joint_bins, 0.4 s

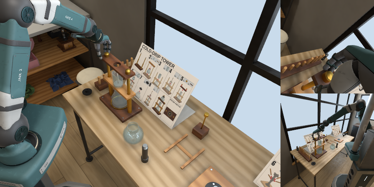R joints -76 24 105 14 0, 185 573 313, 0 0 -100, 24 97 0, 41, tips 15 20 124, 21 74 125, 4 77 126. Torso joints 677. Base. Camera 529 -365 993, -12 71 -70, 99 16 0

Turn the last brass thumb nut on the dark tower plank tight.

135 132 123 129 129 103 128 128 128 128 128 128 128 127 128 128 128 128 128
